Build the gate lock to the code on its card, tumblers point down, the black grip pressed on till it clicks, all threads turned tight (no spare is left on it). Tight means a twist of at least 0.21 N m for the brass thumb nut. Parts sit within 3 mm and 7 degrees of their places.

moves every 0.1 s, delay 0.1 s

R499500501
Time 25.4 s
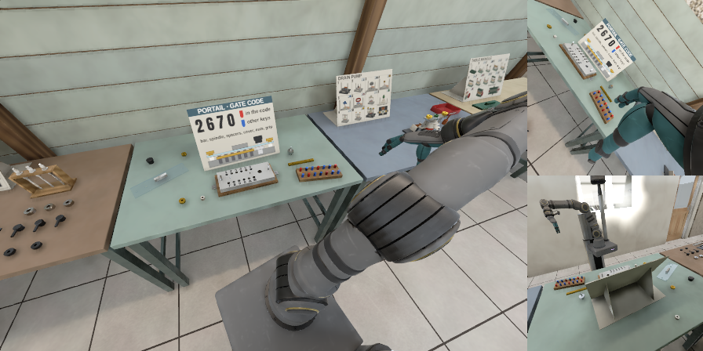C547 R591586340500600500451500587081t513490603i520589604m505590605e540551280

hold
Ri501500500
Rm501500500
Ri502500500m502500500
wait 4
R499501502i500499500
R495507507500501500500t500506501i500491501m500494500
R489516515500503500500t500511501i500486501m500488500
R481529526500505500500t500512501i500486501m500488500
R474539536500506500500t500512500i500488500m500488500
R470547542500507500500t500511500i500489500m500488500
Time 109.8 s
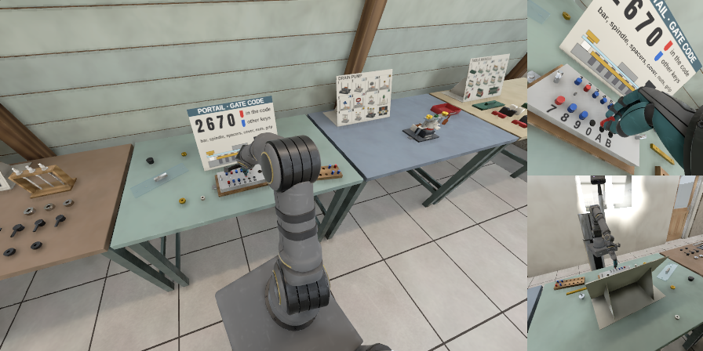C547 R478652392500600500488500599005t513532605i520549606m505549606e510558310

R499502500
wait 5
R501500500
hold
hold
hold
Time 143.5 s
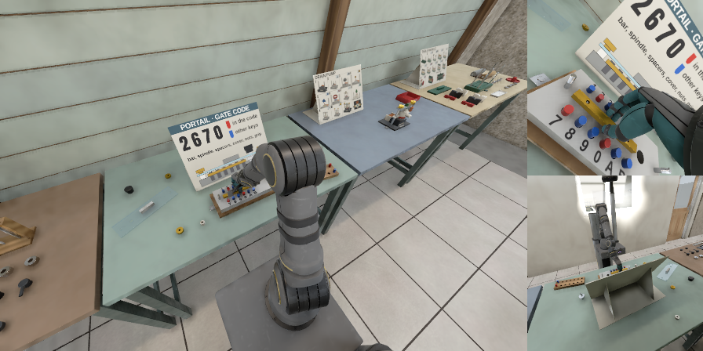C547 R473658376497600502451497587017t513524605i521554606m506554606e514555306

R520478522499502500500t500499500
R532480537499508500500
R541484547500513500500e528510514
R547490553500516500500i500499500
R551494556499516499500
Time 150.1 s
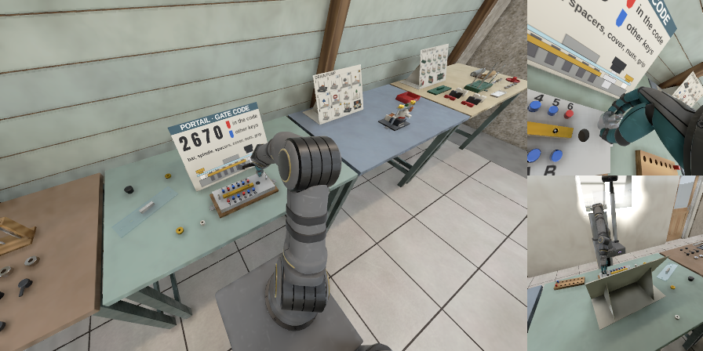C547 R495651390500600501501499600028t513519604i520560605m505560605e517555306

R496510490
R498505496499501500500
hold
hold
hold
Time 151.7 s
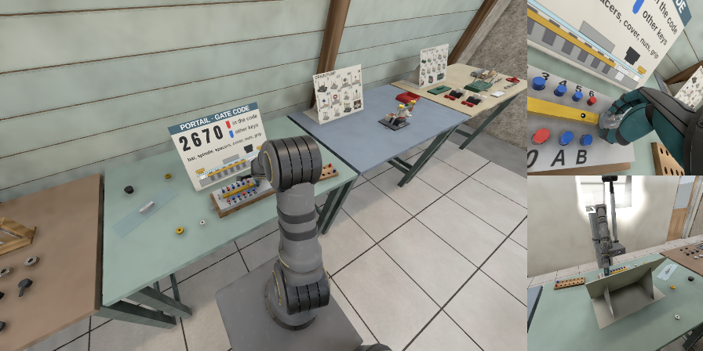C548 R493660388498600500501500600028t512519605i520559605m505559605e512557309

Rt500510498i500495499m500496499
Rt500503500i500498500m500498500
Rt500499500i500501500m500501500
Rt500499500i500502500m500501500
R500498500t500498500i500502500m500502500
R500497500t500498500i500503500m500503500
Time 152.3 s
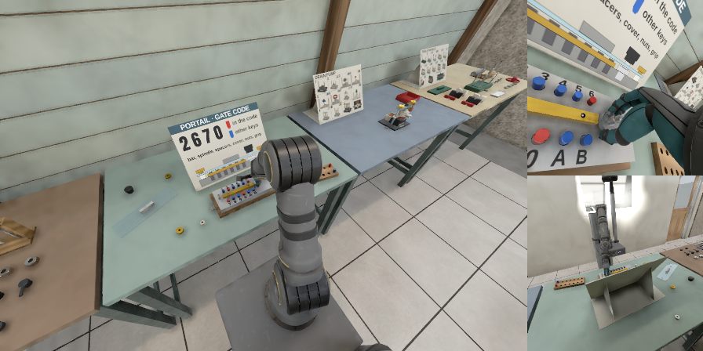C547 R493660388498600500501500600032t512517605i520561605m505561605e512557309

R500492500t500494500i500505500m500505500
R500486501t501495500
R500480501t501497500
R500476500
R493476494m500501500
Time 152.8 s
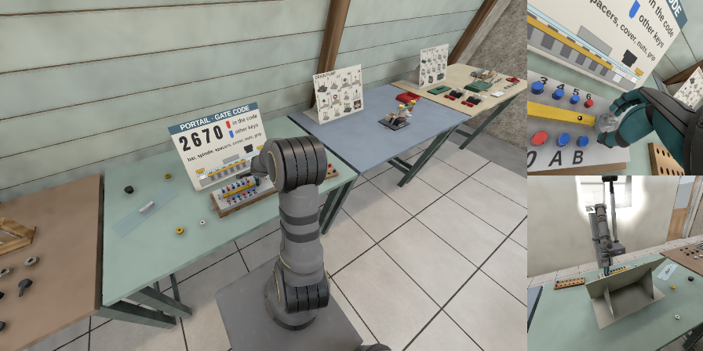C547 R493656388498600500501500600041t513512605i520566605m505566605e515555306

R485477487500499500500
R470483475500495500500
R458489464500491500500
R448495456500488500500
R444498452499488499500
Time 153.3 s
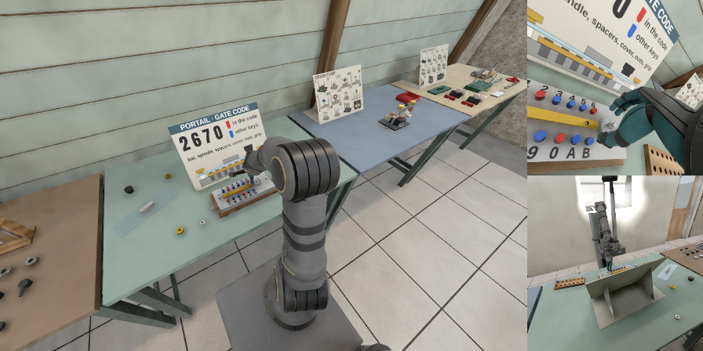C547 R484648380498600500496500600042t513512605i520566605m506567605e514552298

R443500451499489499500
R442500450499489499500
R443501450500489500500
R443501450500489500500
R444503451500488500500
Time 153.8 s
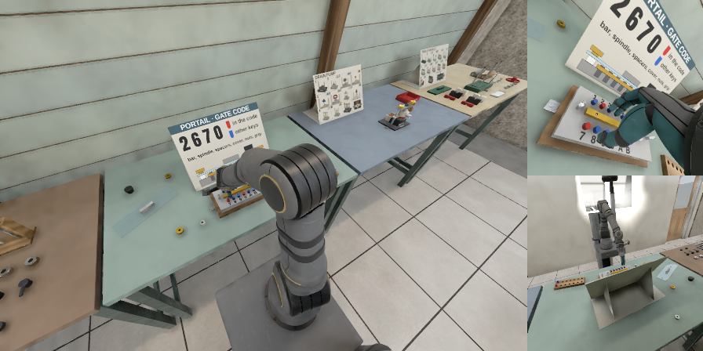C547 R462648361499600500481500598042t513512605i520566605m506567605e510550292

R444506452500488500500e488503503
R450515457500490500500
R458524464499493500500
R472527476
R484524487
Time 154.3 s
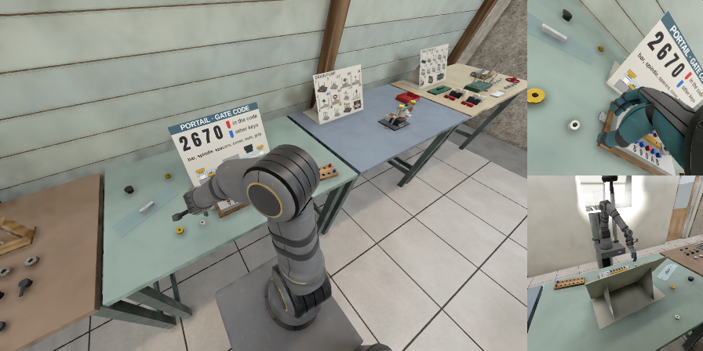C547 R442653344500600500468500595042t513512605i520566605m506567605e504553296

R493516494500499500500
hold
R500503500
hold
hold
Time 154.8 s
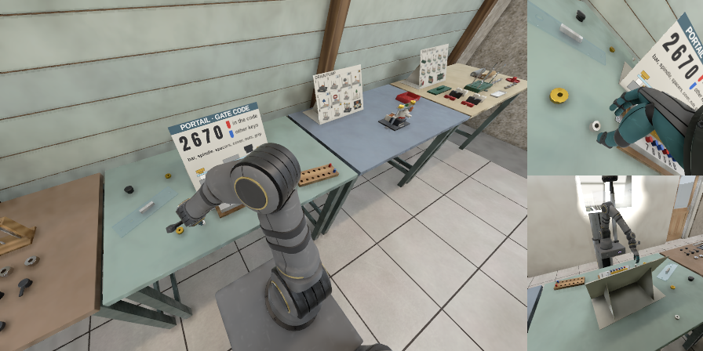C547 R439658341500600500467500594042t513512605i520566605m506567605e501554298

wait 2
R500506500t500505500i500495500m500495500
R499513500500500501500
R499522500t500505500i500495500m500495500
R500527500t500505499i499498500
R500526500t501516496i499492498m500493498
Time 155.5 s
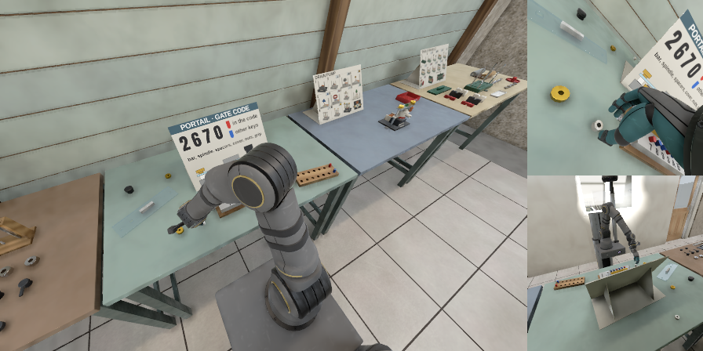C547 R439662341500600500467500594032t513516605i520561605m505562605e498556301

R501522500t500504499i500498499m500498499
R500514500t501511497i499493499m500494498
Rt499493502i500504501m500502501
hold
hold
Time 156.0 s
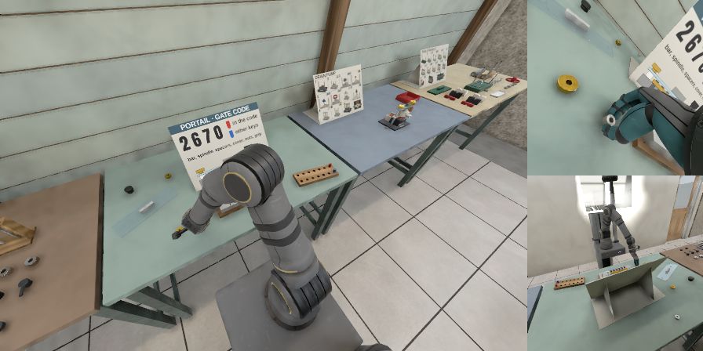C547 R439669341500600500467500594020t513525603i519557605m505557604e495559304

hold
Rt500506500i500496500m500496500
hold
Rm500495500
Rt500505500i500496500m500495500
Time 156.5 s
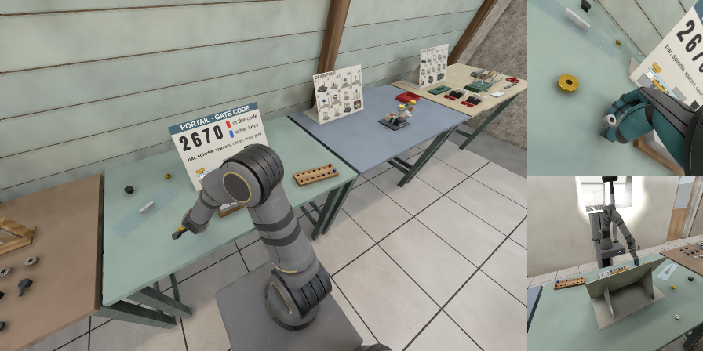C547 R439669341500600500467500594020t512524605i520557605m505556605e495559304

Rt500505500i500496500m500496500
Ri500496500m500495500
Rt500500499i500496500m500495500
Rt501504499i500499500m500499500
Rt501508497i500498499m500499498
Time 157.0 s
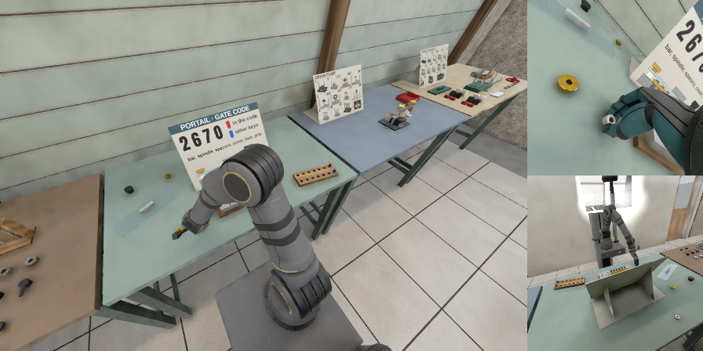C547 R439669341500600500467500594013t512526605i520553605m506551606e495559304

Rt501510497
R501495501t501509498i500497499m500497499
R501486501t500507498i499496499
R503471505500499500500t500506499i499495499
R507454511
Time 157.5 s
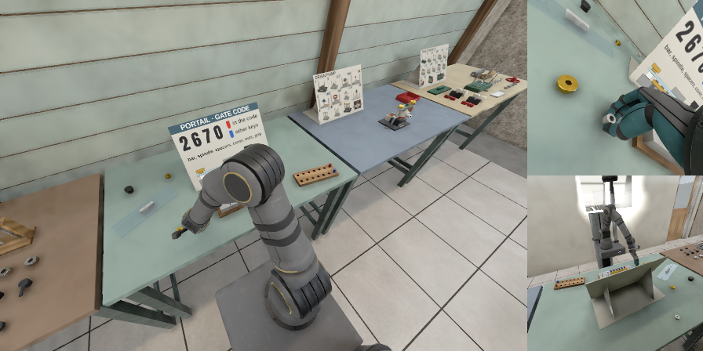C547 R439667341500600500467500594011t513529604i520554605m506552605e497558302

R514449524500497500500
R524456539500496500500
R531468551500494500500
R534479555500494499500
R530487549500494499500
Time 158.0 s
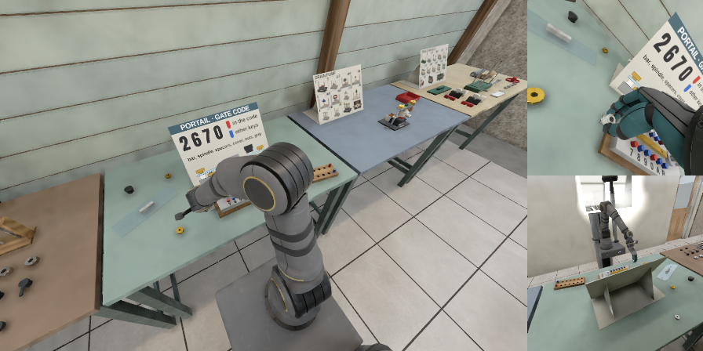C547 R446652353500600499463500593011t512528605i520553605m506551605e507552297

R523495537
R515500524
R508502512501499500500
hold
hold
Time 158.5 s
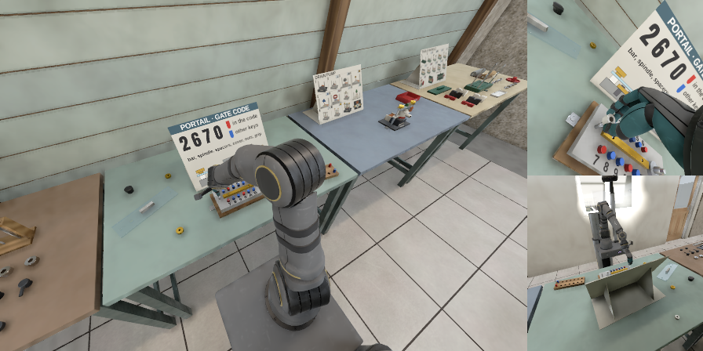C547 R454650365500600500459500591011t512528605i520553605m506551605e509553300

hold
Rt502507498
R500501501
R501506500
R501512500500500501500
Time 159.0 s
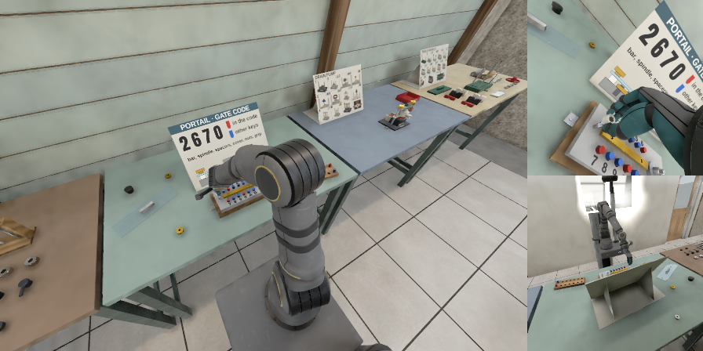C547 R454650365500600500459500591011t513528605i520553605m506551605e509553300

R501519500
R501523500
R501523500
R500519500
R500513500
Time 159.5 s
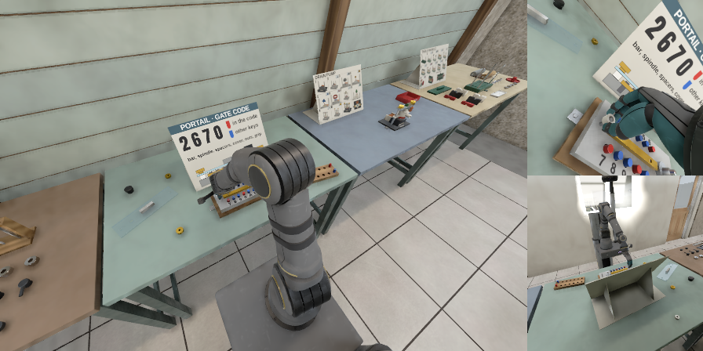C547 R454657365500600500459500591011t513528605i520553605m506551605e505555303

hold
hold
hold
hold
hold
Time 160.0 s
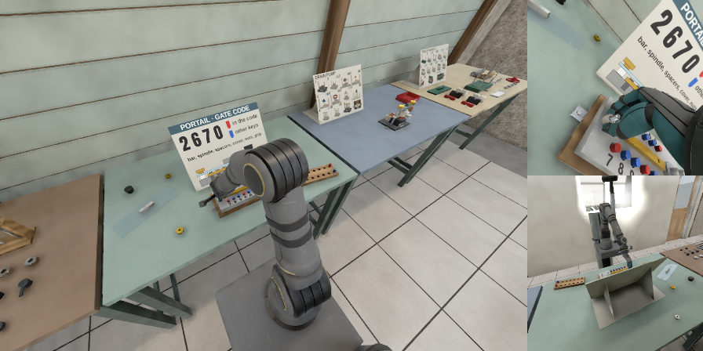C547 R454660365500600500459499591011t513528605i520553605m506551605e505556304

Rt500503499i500498499m500498499
R501499501t500501500i500499500m500499500
Rt500499500i500501500m500501500
Rt500498500i500502500m500502500
R500499500t500498500i500503500m500503500
R500498500t500497500i500503500m500504500
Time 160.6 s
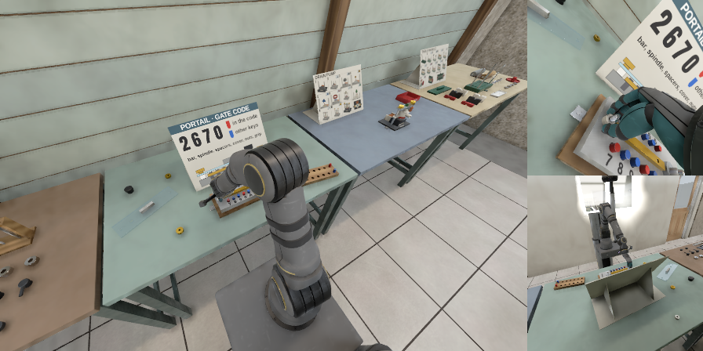C547 R454660365500600500459499591016t513526605i520555605m506553605e505556304

R500493500t500493500i500506500m500506500
R500487501i500503500
R500481501
R500476501
R500468500
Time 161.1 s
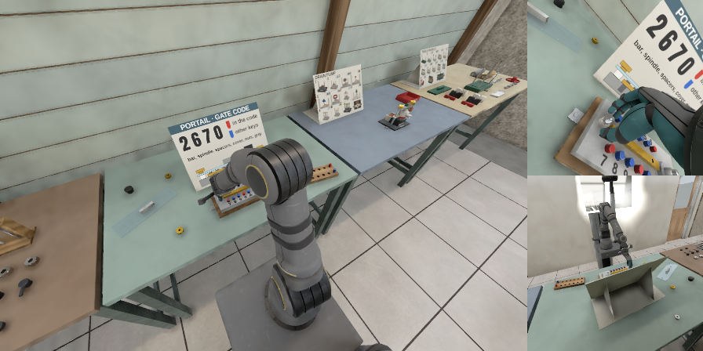C547 R454655365499600501459499591027t513520605i520560605m506559605e507554301

R501460500
R501448500
R502440499
R503434497
R504433493
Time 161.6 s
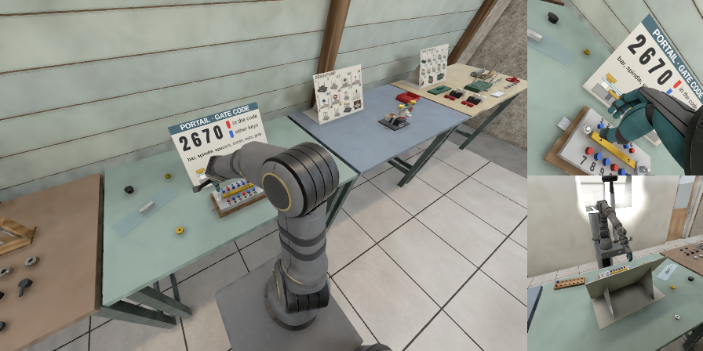C547 R455635365499600501459499591027t513519605i520559605m506559605e513550291

R505438489
R507446486
R507461485
R507476486
R505488490
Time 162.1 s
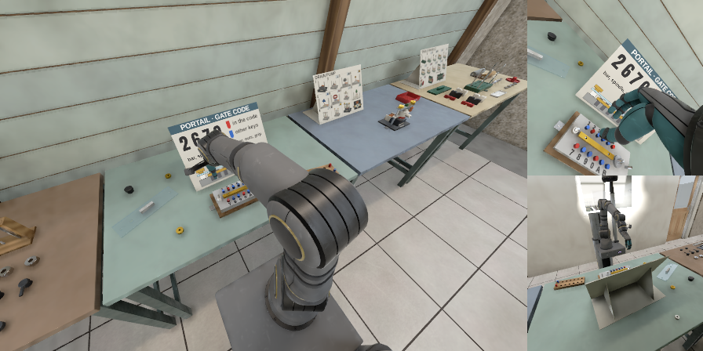C547 R457616360499600501459499591027t513519605i520559605m506559605e514548276

hold
hold
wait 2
R500498501
R500492501e499492500
R500482501e499483499
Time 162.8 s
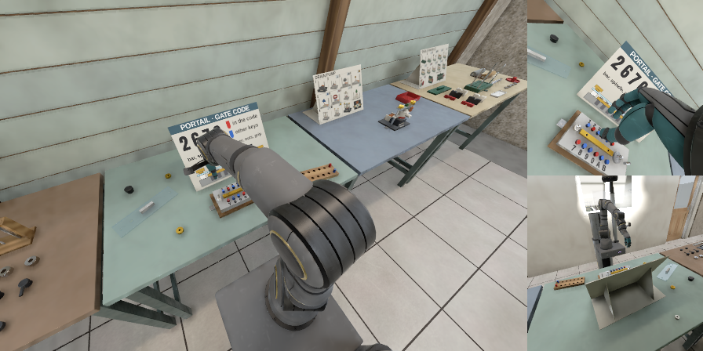C547 R458614359500600500458499591027t513519605i520559605m506559605e514548273

R501473501e499475499
R501466501e499472498
R501467501e500471499
R500468501e500471499
R500471501e500471500
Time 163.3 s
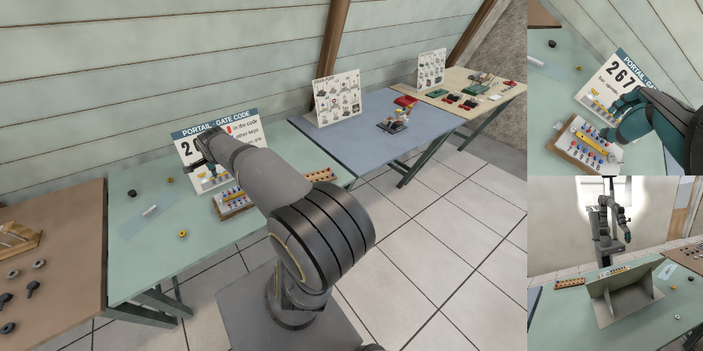C547 R458613359500600500459499591027t513519605i520559605m506559605e514547273

R500476501e500471501
R501484501e500477502
hold
hold
R500499501
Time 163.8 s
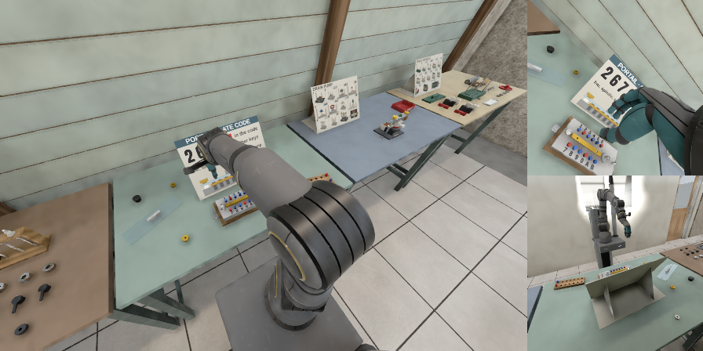C547 R458615359500600500458499591027t513519605i520559605m506559605e514548273

hold
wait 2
B502499500
B508497500
B519493500
B531488500
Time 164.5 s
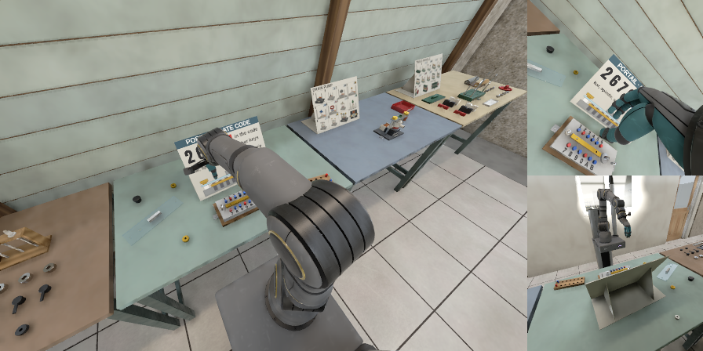C547 R458614359499600501458499591027t513519605i520559605m506559605e514548276

B542484500
B551480500
B558478500
B563476500
B566475500
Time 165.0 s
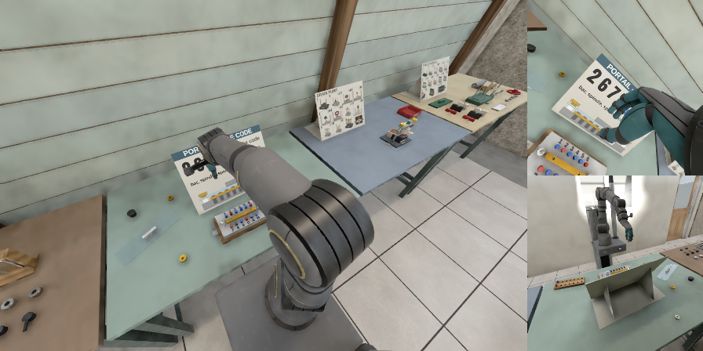C547 R458615359499600500459499591027t513519605i520559605m506559605e513548277

B567474500
B566475500
B562476500
B555479500
B547482500
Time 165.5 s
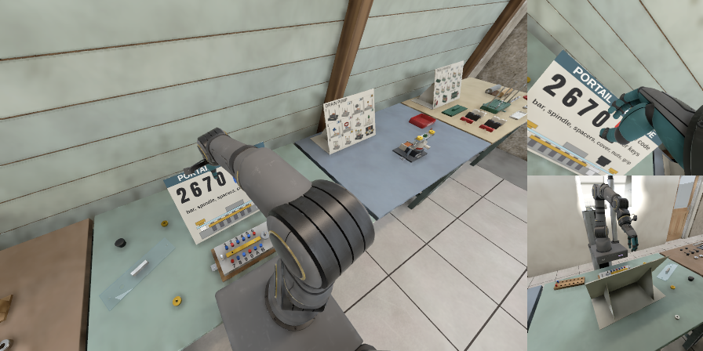C548 R458615359500600500459500591027t513519605i520559605m506559605e514548276

B537486500
B526490500
B514494500
hold
hold
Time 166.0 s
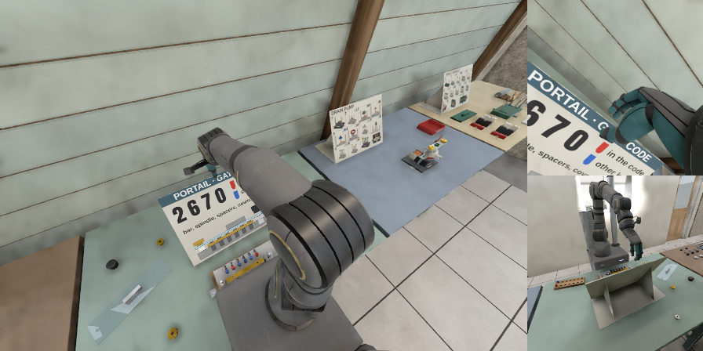C548 R458615359500600500459500591027t513519605i520559605m506559605e514548273

hold
hold
hold
hold
Rt500501500i500499500m500499500
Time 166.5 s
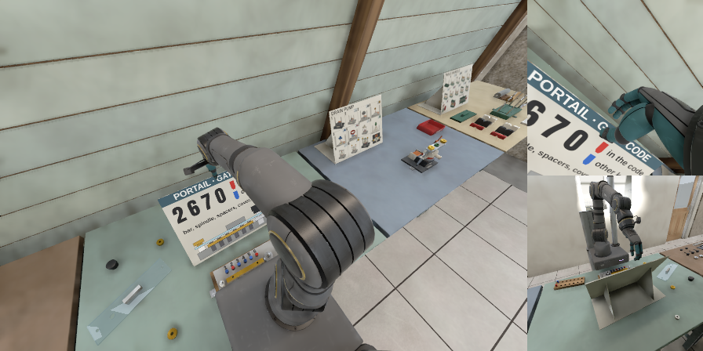C547 R458615359500600500459499591027t513519605i520559605m506559605e514548273

R500500503497499499500
R499500506494498497500
R498500511489497494500
R496500515485495492500
R496500518482494491500
R495501519480494490500
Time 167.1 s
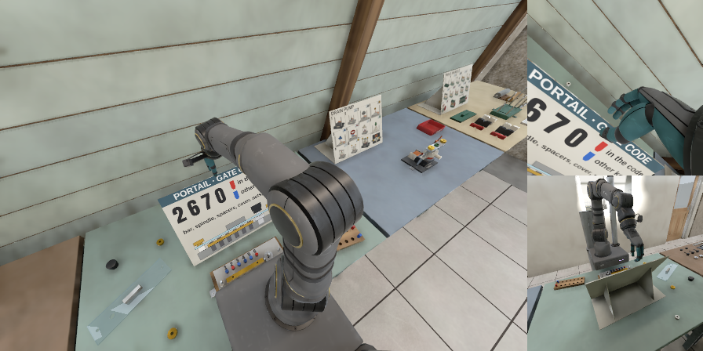C547 R457615362507599486455515588026t513520605i520559605m506558605e514548286

R496501520480494489500
R496502519480494488500
R497502516482494489500
R497503513484495490500
R498506509489496493500
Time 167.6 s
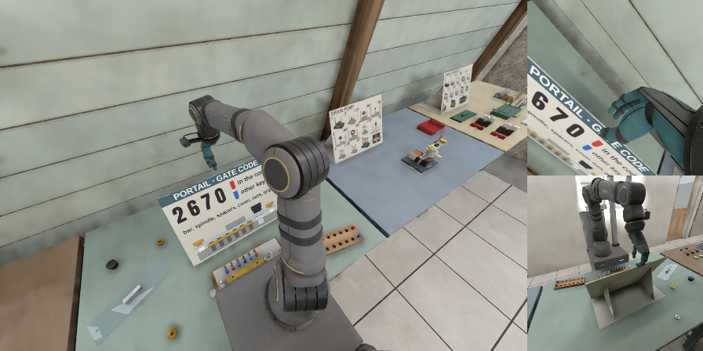C548 R456615367523590463453544577026t513520605i520559605m506558605e512556308

R499508507493498496500
R500507505
hold
hold
hold
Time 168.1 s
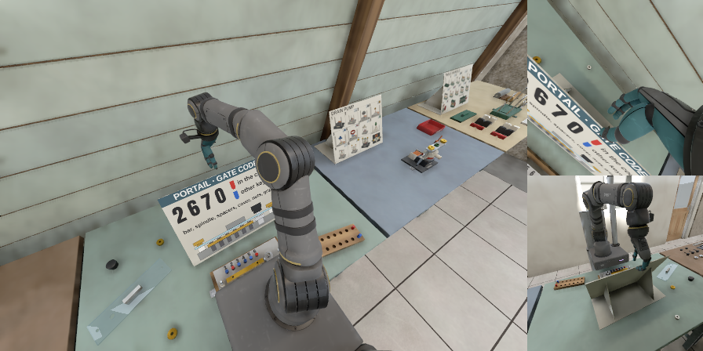C547 R456617369527587458453550573026t513520605i520559605m506558605e510560313

hold
R502507497
R504514494500501500500
R506523490
R508527488
R508526488
